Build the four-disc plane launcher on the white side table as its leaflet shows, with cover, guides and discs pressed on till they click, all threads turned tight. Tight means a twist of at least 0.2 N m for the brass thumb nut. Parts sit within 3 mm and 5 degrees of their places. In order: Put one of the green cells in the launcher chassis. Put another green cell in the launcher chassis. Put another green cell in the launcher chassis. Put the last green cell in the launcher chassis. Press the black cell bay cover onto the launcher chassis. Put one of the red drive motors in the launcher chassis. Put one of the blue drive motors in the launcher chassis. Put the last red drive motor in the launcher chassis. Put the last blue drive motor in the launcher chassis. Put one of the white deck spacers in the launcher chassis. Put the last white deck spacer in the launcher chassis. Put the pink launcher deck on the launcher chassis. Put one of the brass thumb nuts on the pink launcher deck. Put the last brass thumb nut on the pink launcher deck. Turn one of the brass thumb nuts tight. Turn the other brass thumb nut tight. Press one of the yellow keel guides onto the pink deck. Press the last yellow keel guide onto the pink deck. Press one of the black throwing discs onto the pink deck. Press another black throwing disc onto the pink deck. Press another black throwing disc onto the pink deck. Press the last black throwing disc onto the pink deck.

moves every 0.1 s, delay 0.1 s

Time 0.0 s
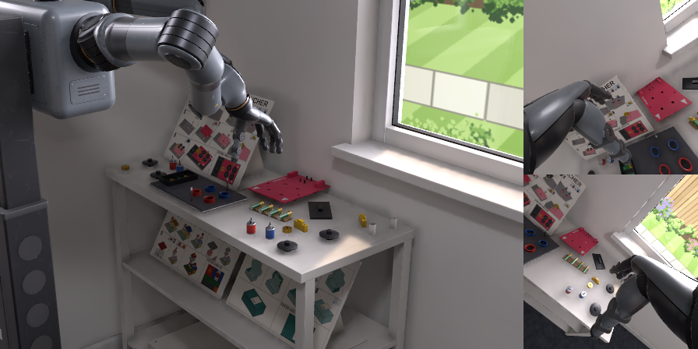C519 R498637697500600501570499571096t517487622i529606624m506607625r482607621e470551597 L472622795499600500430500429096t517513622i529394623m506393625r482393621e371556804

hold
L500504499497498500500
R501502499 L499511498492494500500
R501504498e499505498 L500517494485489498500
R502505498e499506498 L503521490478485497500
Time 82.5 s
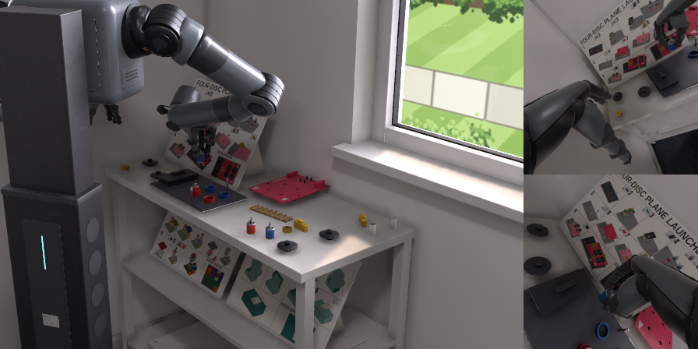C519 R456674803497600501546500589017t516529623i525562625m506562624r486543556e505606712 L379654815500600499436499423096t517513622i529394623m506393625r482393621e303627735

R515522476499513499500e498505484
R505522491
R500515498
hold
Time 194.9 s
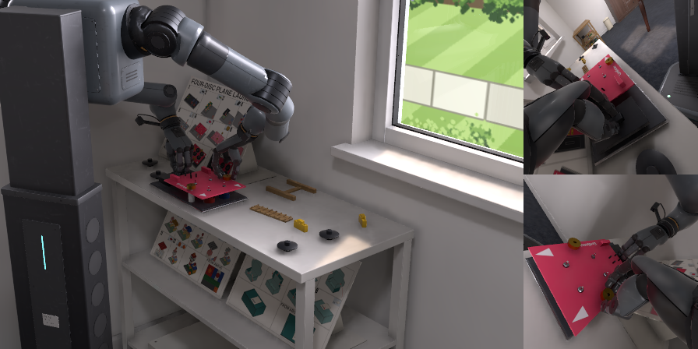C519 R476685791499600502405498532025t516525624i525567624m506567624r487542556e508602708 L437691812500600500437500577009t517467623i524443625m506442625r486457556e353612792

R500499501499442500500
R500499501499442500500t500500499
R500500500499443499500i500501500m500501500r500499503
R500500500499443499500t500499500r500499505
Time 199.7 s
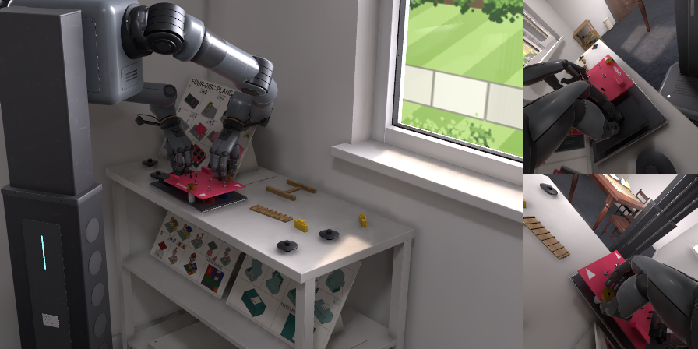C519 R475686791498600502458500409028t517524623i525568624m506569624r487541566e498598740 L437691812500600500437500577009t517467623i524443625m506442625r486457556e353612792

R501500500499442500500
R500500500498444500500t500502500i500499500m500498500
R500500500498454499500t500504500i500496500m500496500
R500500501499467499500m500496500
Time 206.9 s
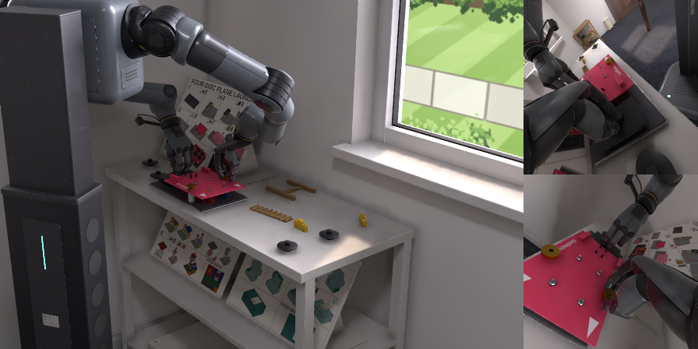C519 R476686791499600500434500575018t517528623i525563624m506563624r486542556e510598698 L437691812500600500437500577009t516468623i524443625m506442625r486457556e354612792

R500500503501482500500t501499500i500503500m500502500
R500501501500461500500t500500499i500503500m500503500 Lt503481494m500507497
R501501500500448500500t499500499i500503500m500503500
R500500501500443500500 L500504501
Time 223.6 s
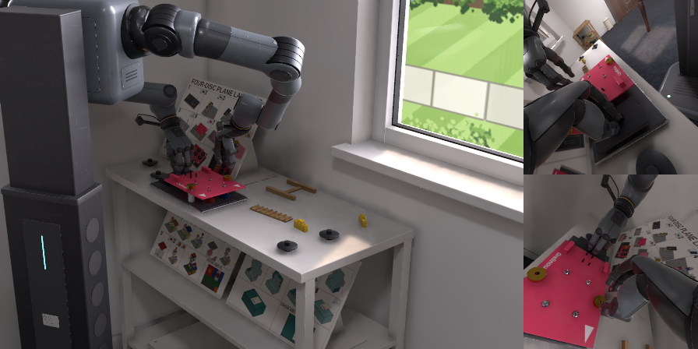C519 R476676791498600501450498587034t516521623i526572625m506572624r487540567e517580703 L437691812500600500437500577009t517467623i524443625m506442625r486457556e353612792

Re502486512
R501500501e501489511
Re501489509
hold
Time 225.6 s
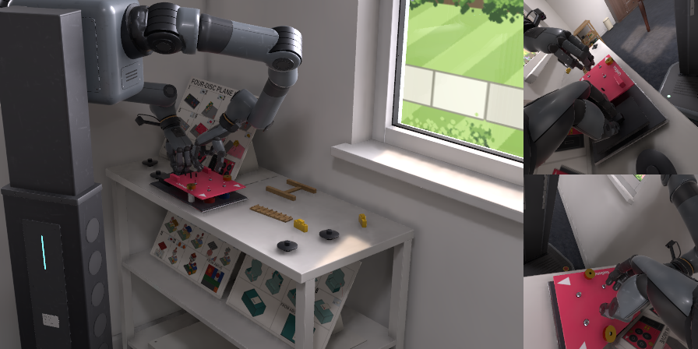C519 R462676780498600502401498511036t516520623i526573625m506573624r487540567e516577716 L437691812500600500437500577009t517467623i524443625m506442625r486457556e353612792

R483500488499468499500
R484501488499469499500
R485500489499470500500
R487500490499472500500
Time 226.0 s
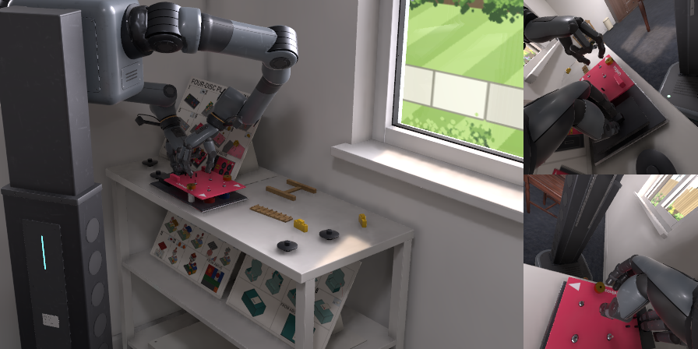C519 R455676774499600501407499464036t516520623i526573625m506573624r487540567e514578725 L437691812500600500437500577009t517467623i524443625m506442625r486457556e353612792

R489502492499479500500
R492502494499486500500
R497501497500492500500
R499500500
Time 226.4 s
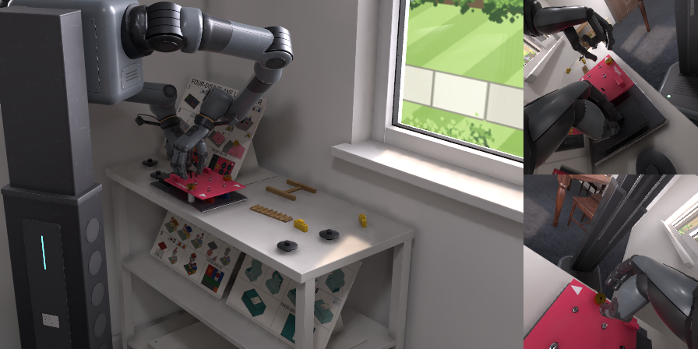C519 R451676770498600500423499436036t516520623i526573625m506573624r487540567e511579732 L437691812500600500437500577009t517467623i524443625m506442625r486457556e353612792

hold
hold
R500509501
R500517501499501499500
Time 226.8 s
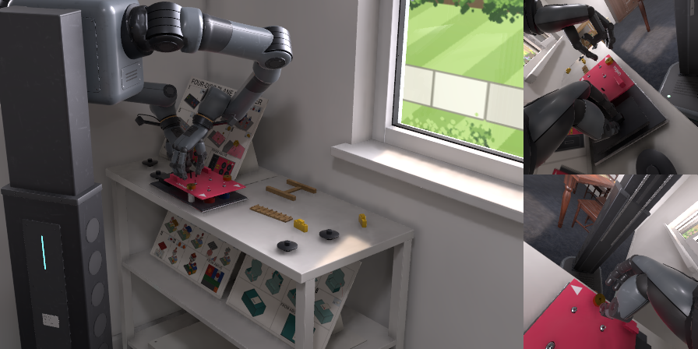C519 R450676770498600500425499434036t516520623i526573625m506573624r487540567e511579733 L437691812500600500437500577009t517467623i524443625m506442625r486457556e353612792

R499519501
R499515501500500500500
R500512501
R501508501
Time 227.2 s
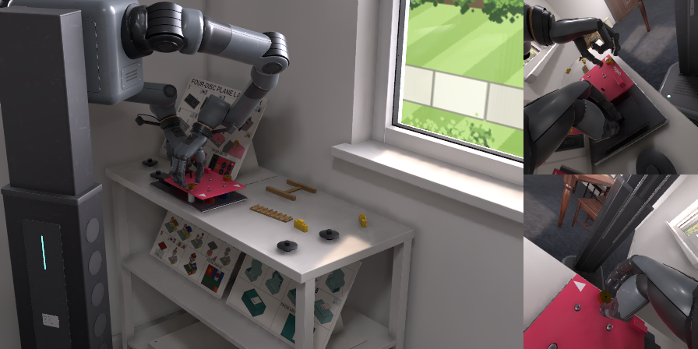C519 R450682770499600499424499435036t516520623i526573625m506573624r487540567e509584734 L437691812500600500437500577009t517467623i524443625m506442625r486457556e353612792

R500504501
hold
hold
Rt501503500i500497500m500497500
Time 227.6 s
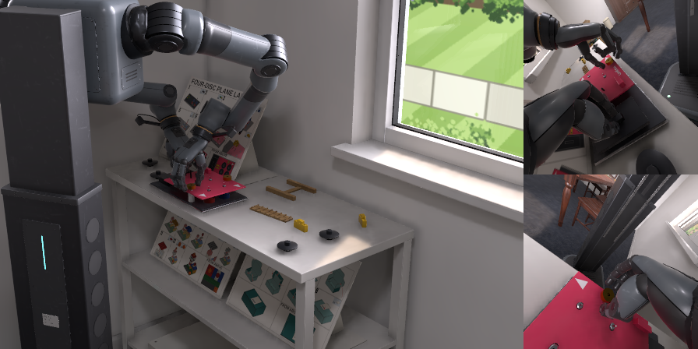C519 R450685770499600500425499434036t516520623i526573625m506573624r487540567e508585735 L437691812500600500437500577009t517467623i524443625m506442625r486457556e353612792

Rt501508500i499492500m500492500
Rt501502500i500499500m500499500
Rt501508499i500497499m500497499r500500499
Rt500499500i500496500m500496500r500500501 Lt501482494m500508496
Ri500496500m500496500r500500501
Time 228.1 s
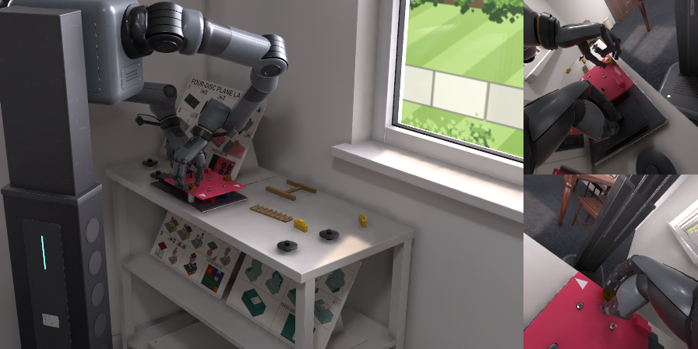C519 R450685770499600500424499434028t517525623i526569624m506569624r487540566e508585735 L437691812500600500437500577009t517467623i524443625m506442625r486457556e353612792

R500500500i500497500m500496500r500500501
Rt500503500m500499500
Rt501511498i500496499m500496499r500500498
Rt501518495i499493498m500494497r500500497
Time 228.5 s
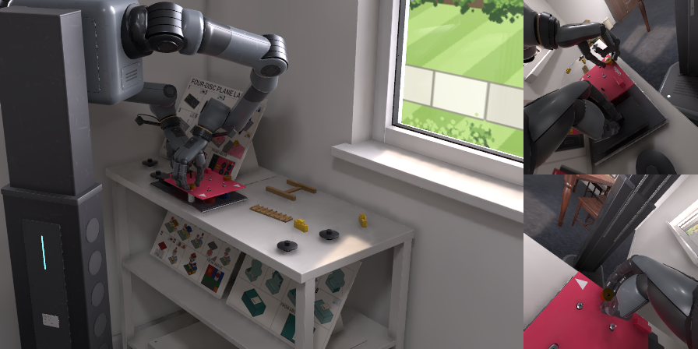C519 R450685770499600500425499434024t517524624i525565624m506564624r487540567e508585735 L437691812500600500437500577009t516467623i524443625m506442625r486457556e353612792

hold
Rt502517495i499493498m500495498r500500497
Ri499492497m500495498r500500497
Rt503518495i499491497m500494498r500500497
Rr500500497
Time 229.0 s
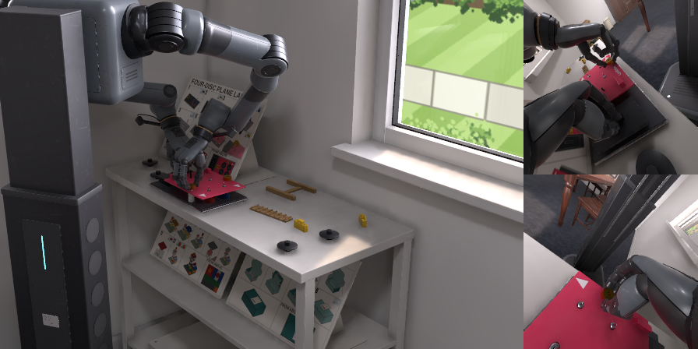C519 R450685770499600500424499434018t516528623i525564624m506562623r487540563e508585735 L437691812500600500437500577009t516467623i524443625m506442625r486457556e353612792

Ri499491498r500500497
hold
R500500499500502500500r500501497
R500500500500512500500
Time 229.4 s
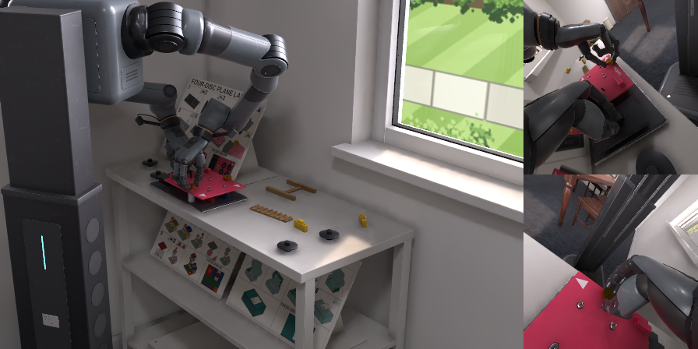C519 R450685770499600500425499434018t516528623i525563624m506561623r487540560e508585735 L437691812500600500437500577009t516467623i524443625m506442625r486457556e353612792

R500500500500524500500
R500500500500539500500r500501499
R500501500500551500500
R500500500500556500500
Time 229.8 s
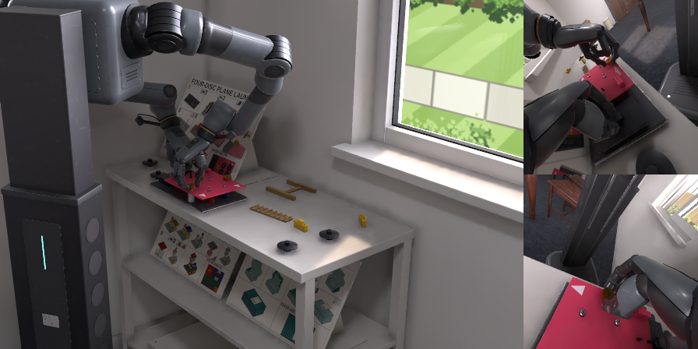C519 R450685770499600500411499455018t516528623i525563624m506561623r487541557e512584727 L437691812500600500437500577009t516467623i524443625m506442625r486457556e353612792

R500500500501555500500
R499500500501548500500
R499500500501540500500
R498501500500536500500
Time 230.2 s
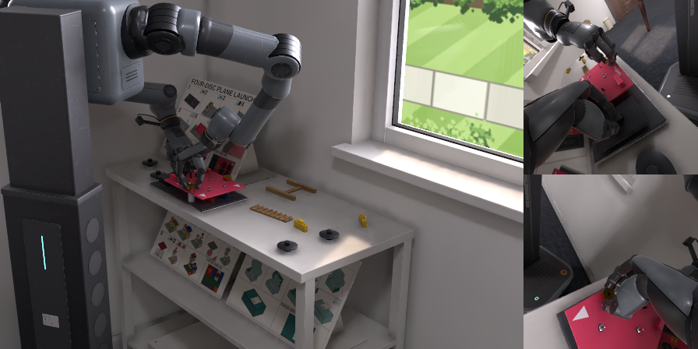C519 R451685770500600500408500538018t516528623i525563624m506561623r487542557e516580712 L437691812500600500437500577009t516467623i524443625m506442625r486457556e353612792

R497500501500535501500e501477523
R498500501501536501500
R499500500500537499500e497493519
R499500501500542499500t505520494r500501499
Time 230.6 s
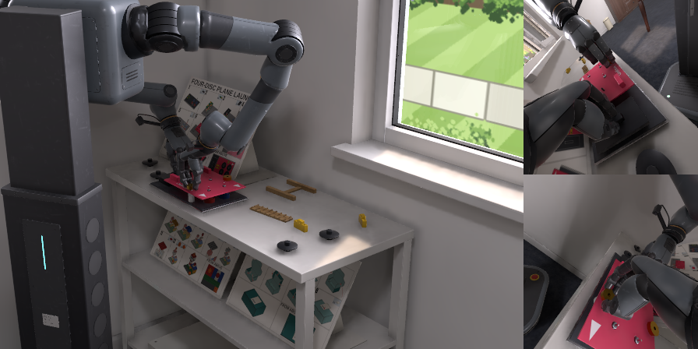C519 R451686770499600500440499580018t515527623i525562624m506561623r487542557e517573718 L437691812500600500437500577009t516467623i524443625m506442625r486457556e353612792

R499501501500549499500
R499501500500554499500
R499500500500557499500
R499500500500557499500e484545504
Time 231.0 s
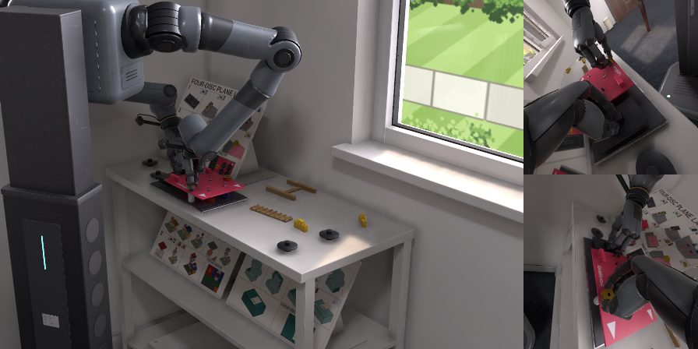C519 R451686770499600499505501600017t516528623i525563624m506561623r486543556e515580720 L437691812500600500437500577009t516467623i524443625m506442625r486457556e354612792

R499501500501557499500e479546508
R499501501501557499500
R499500501500557499500t504517495m500495498e472544505
R499500501499550499500t502508498i500496499m500498499
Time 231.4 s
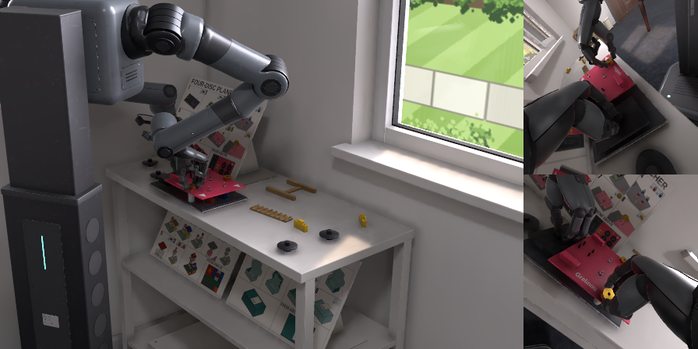C519 R451686769498600500578501563017t516528623i525563624m506561623r486543556e507598722 L437691812500600500437500577009t516467623i524443625m506442625r486457556e353612792

R499501501499538499500t499500500i500499500m500499500
R500500501500517499500t500499500i500501500m500501500
R500500501500492499500t500498500i500501500m500501500e503494503
R500500501500469500500t501498500i500502500m500502500 L500504501
